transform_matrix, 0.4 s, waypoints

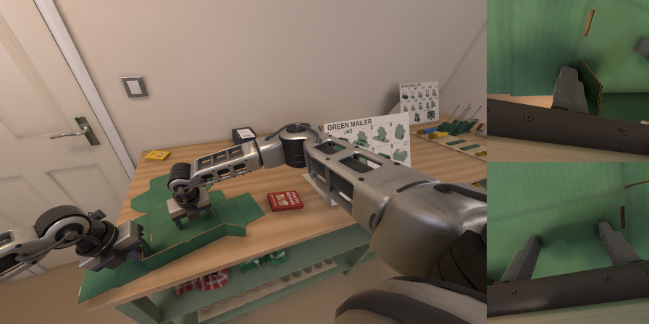R 481 -56 16, 15 0 -99, 0 -100 0, 79. L 430 95 21, 3 -32 -95, -1 -95 32, 0. Base. Head -29 35. Camera 115 -42 484, 72 -39 -58, -48 -88 0
right matrix: 0.989 -0.004 0.145 0.481 -0.004 -1.000 0.000 -0.056 0.145 0.000 -0.989 0.016; gripper: 0.079
left matrix: 0.999 -0.008 0.033 0.430 0.003 -0.949 -0.316 0.095 0.033 0.316 -0.948 0.021; gripper: 0.000
base: 0.000 0.000 0.000
head: -0.500 0.619

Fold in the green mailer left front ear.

right matrix: 0.991 0.003 0.136 0.478 0.003 -1.000 0.001 -0.056 0.136 -0.001 -0.991 0.002
left matrix: 0.996 -0.009 -0.086 0.416 -0.036 -0.949 -0.313 0.050 -0.079 0.315 -0.946 0.021
